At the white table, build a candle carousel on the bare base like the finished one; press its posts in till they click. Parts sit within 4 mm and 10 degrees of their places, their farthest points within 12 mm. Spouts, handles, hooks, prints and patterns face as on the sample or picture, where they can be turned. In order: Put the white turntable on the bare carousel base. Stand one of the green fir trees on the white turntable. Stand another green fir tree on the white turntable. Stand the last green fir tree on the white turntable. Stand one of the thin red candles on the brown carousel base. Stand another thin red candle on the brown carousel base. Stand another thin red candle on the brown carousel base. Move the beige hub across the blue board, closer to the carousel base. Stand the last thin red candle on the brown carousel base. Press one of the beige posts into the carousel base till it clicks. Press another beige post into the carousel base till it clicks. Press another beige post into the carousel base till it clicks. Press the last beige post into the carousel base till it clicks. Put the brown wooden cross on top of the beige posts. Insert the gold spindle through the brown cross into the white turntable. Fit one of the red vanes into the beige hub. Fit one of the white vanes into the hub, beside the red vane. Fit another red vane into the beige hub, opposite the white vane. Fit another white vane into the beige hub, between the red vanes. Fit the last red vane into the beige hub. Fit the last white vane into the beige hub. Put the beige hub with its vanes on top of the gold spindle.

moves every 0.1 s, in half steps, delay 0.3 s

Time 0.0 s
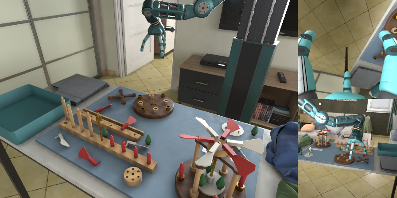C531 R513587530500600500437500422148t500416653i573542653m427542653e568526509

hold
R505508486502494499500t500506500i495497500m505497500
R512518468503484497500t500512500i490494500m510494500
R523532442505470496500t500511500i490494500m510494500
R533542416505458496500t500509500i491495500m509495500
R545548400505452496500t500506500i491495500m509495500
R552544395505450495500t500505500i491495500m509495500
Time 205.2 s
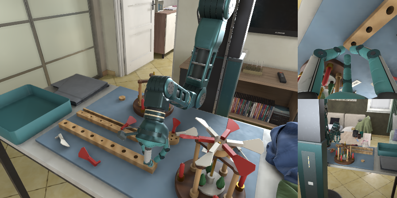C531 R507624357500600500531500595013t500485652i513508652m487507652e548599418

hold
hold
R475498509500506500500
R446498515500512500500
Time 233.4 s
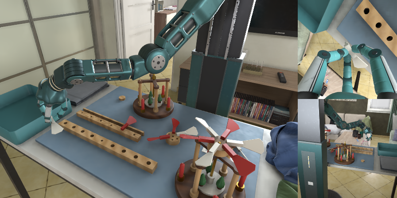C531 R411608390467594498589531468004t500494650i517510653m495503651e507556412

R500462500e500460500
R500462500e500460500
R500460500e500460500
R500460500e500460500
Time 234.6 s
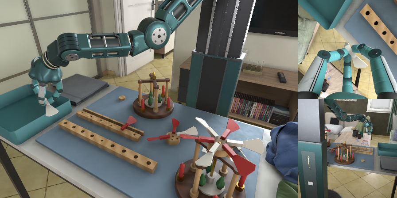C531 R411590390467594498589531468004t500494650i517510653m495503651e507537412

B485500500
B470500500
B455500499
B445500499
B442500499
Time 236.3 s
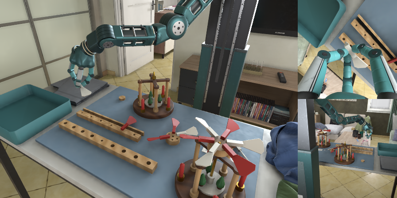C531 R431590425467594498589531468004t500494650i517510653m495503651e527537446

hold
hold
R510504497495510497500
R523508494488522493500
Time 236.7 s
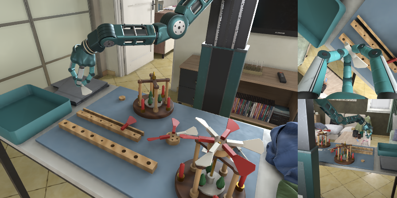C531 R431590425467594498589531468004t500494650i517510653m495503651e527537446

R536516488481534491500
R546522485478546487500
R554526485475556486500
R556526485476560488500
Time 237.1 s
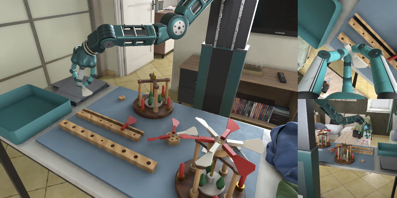C531 R434591424469595496586526457004t500494650i517510653m495503651e528537445

R558526484476562490500
R558526486477564492500
R560526484479564491500
R562528483479564491500
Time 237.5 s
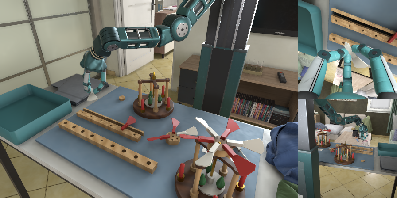C531 R446597421475596490563509423004t500494650i517510653m495503651e530539443

R561528481481564491500
R562528483481566493500
R564528483481566493500
R566528482481564493500
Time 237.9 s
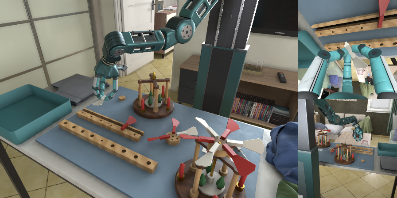C531 R459603417474596486521492402004t500494650i516510653m495503651e534541441

R569532479481564493500
R570536477481564493500
R570538477480564495500
R570538475479564498500
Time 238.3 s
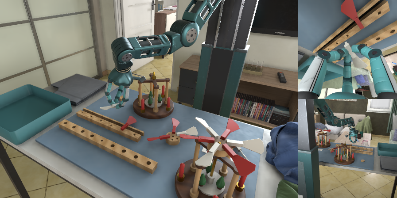C531 R472609414473595486473479406004t500494650i516510653m495503651e539544441

R572536476478564496500
R575532477479564493500
R575526479482564488500
R577520479485564481500
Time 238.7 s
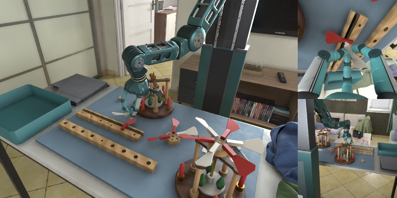C531 R487617408469594486433468433004t500494650i516510653m495503651e548550444

R580516480489564476500
R581512484495562474500
R577508487499558473500
R570504489499550475500
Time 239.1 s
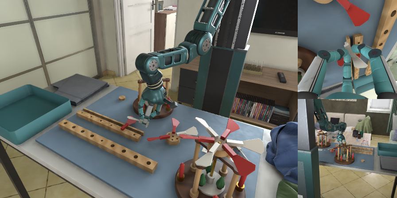C531 R504622404473596489408471474004t500494650i516510653m495503651e555555447

R552504492499538482500
R534504495499526488500
R516502498500514492500
hold
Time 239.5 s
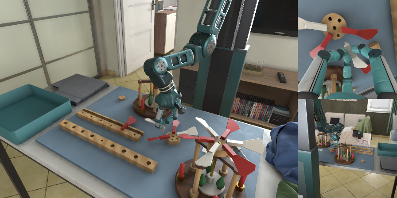C531 R520624401487599497402488513004t500494650i516510653m495503651e560557449

hold
hold
R500504500493498506500
R501508502486498510500
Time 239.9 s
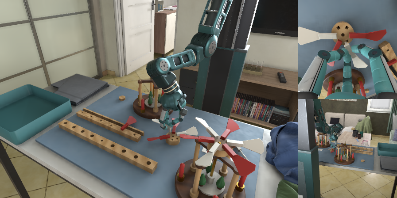C531 R523624401492600497403492522004t500494650i516510653m495503651e560557450

R501510502488500508500
R498508501493500504500
R498510501
R500510500
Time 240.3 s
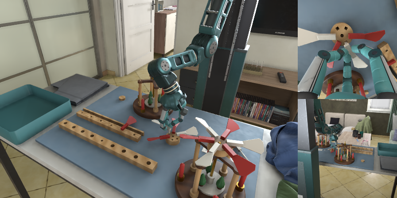C531 R523625401487599491403490521004t500494650i516510653m495503651e563558453

R500506500
hold
hold
R502506499503500503500
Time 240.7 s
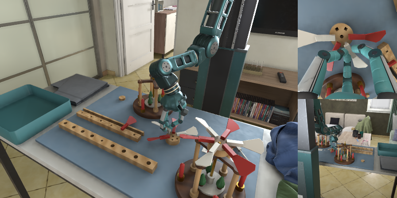C531 R523627401486599490403489522004t500495650i516510653m495503651e563558453

R501508498504500507500
R501508498504500505500
R502508499503502503500
R502508499
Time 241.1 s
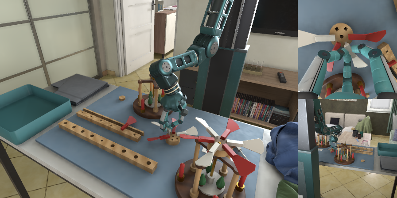C531 R523627401485598490403487522004t500495650i516510653m495503651e564559453

R502508499502500501500
hold
hold
Ri491495494
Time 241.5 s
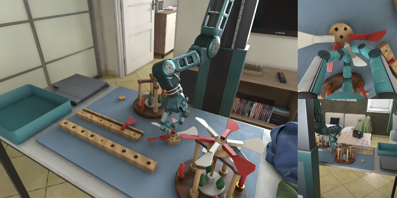C531 R523628401482598492404484522004t500495650i516510653m495503651e565559453

Rt500526480i508505498
Ri508505498
Ri509505498
Ri512507500
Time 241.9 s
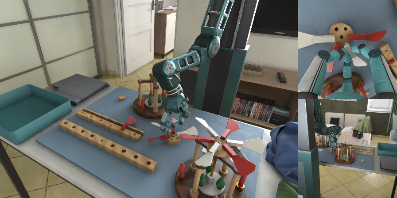C531 R523628401482598492404484522005t500495650i518510653m495503651e565559453

Ri505503501
Ri500500502
hold
hold
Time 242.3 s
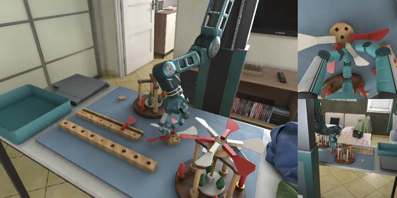C531 R523629401482598492404484522013t500495649i529517651m495503651e565559453

Ri498499500
hold
hold
R500486500t500498503i495497500m501499502
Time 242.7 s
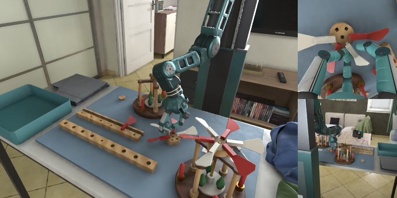C531 R523629401482598492404484522012t500495649i527516653m495503651e565559453

R501474502m500500502
R502472501i495497500
R502478499499500498500t500502500i495497500
R497488490504500491500i495497500
R493496481509500481500i495497500
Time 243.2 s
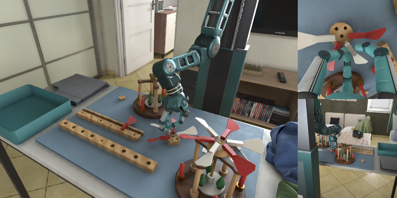C531 R523625401482598492404484522012t500492653i523514653m493504654e565559454

R491500474510500476500i495497500
R493502475510498476500i495497500
R496500486i495497500
R501498496503500495500i495497500
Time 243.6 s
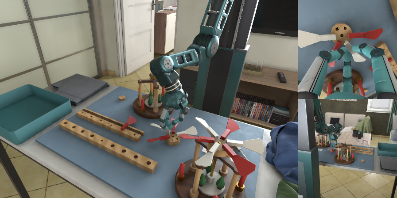C531 R523623399491600496403492521008t500493653i518510653m493504654e558556447

Ri495497500
Rt500500499i495497500
Ri495497499
R500504500498496501500t500500499i495497499
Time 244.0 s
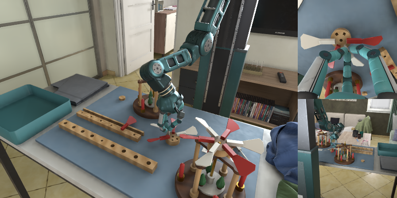C531 R523623396500600500402500521004t500493653i512507653m493504654e554553443

R500508500498492499500i498499499m503498498
R502514501t500503498i496497497m506496496
R502520499500498500500
R502526499
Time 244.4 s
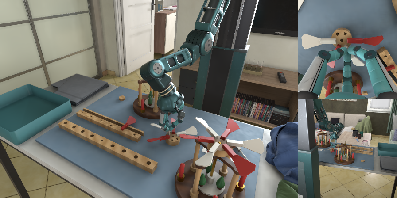C531 R523624396499600499402500519001t500491653i508505653m493504654e554553443

R501528496t500506497i493496496m509495495
R501532496t500507496i492495495m510494495
R501538496t500509497i491495495m512493495
R501538496t500510496i490494494m513492494
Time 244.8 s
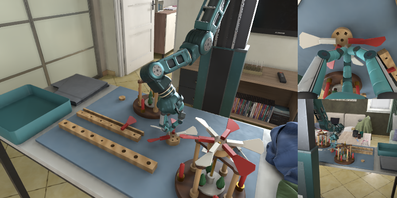C531 R523625397500600499401500517000t500492652i507504652m494504652e553552442

Rt500511495m512493494
Rt500512494i488493492m513492493
Ri487492491m514492492
R501520502t500513493
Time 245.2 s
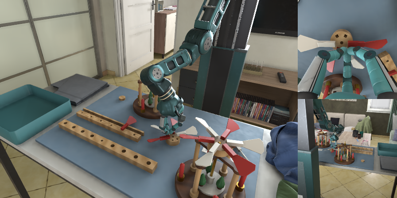C531 R523627396500600499401500517000t500492653i507504652m495503651e552551442

R501512502t500508495i491495494m509495495
R501500502t500500498i499500498m499500499
R499484502t500494500i505503501m493504502
R495470504500504500500i505503501m492504501
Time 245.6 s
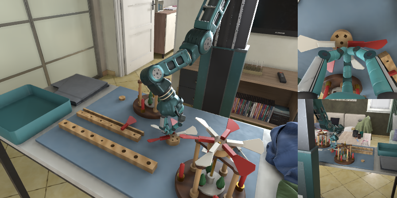C531 R523627396500600499401500517000t500492653i507504651m495503651e552552442

R479468506501518502500t500495501
R463478510499532502500
R445486511499548502500
R433492512498558501500
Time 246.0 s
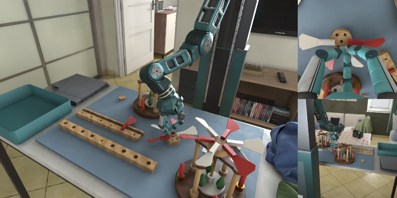C531 R522623396500600499402500520009t500486652i511506652m489506652e553553444

R429498513498564501500
R431502515496564501500
R436504516496564501500
R436506516496564501500
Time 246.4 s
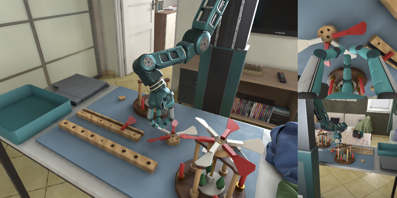C531 R510621399499600499415499553013t500485653i512507652m487507652e548552447

R436506516494564502500
R434508516494564502500
R436508517494562500500
R442506516496556499500
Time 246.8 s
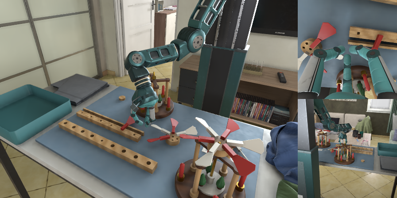C531 R496622402498600497449501586013t500485653i512507652m487507652e545551450

R458506514496544499500
R472504510496530501500
R485502506498516501500
hold
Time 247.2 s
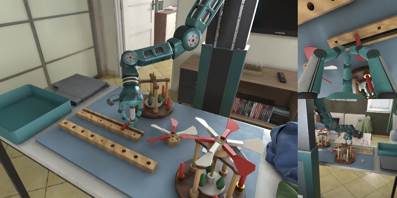C531 R483623405497600495490505599013t500485653i512507652m487507652e541549452

hold
R502502499501500502500
hold
R500500500
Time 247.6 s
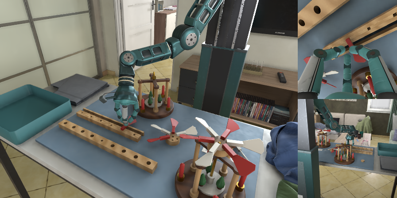C531 R480623406497600494501506600013t500485653i512507652m487507652e541549452

hold
hold
Rt500508499i510506500m507496499
hold
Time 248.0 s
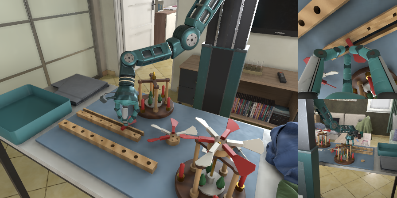C531 R480623406496600494501506600013t500485653i512507652m487507652e541550452

Rt500507499i511506500
Ri507504500
hold
hold
hold
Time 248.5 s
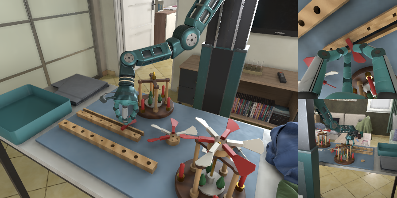C531 R480623406496600494501506600012t500492652i522513652m492504652e541550452

hold
hold
R499516498
R499530496
R499532496
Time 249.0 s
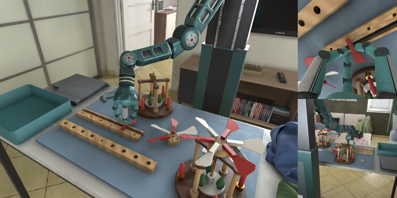C531 R480623406496600494501506600014t500492652i525515652m492504652e541550452

R499524498
R500514500
R500504500500500500500
R502500499
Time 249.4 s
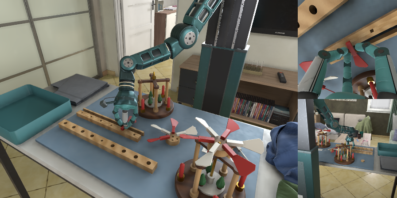C531 R480629405496600494501506600014t500492652i525515652m492504652e538548451

hold
hold
hold
Ri491495502
Ri488493498
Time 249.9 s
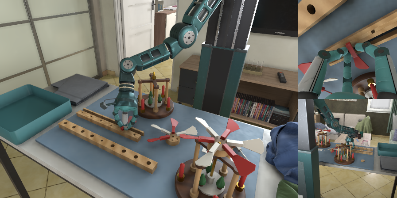C531 R480630405496600494501506600014t500492652i525515652m492504652e538547451

Ri487492497
Ri484491494
Ri484491493m502499499
Rt500503499i484491493m504498499
Rt500504498m506496498
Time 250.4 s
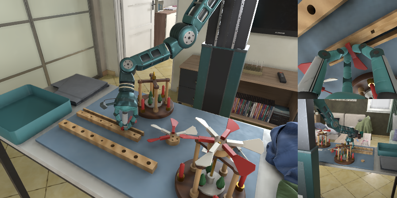C531 R480630405496600494501506600008t500492652i518510653m492504652e538547451

Rt500506497m508495496
Rt500507496m510494495
Rt500508495m511494493
Rt500509495m512493492
hold
R502498499t500498501i498499499m502499500
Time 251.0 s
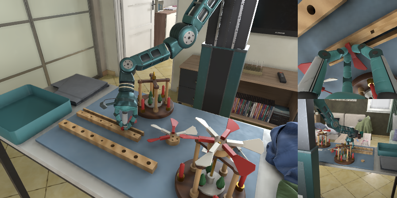C531 R480630405496600494501506600007t500493652i517510653m493504652e538547451

R502484499t500504498i490494495m507496496
R502468499500498500500t500516490i474485484m522487483
R506464498503488503500t500527480i462478469m534480467
R512470497506476507500t500529478i460477465m536479463
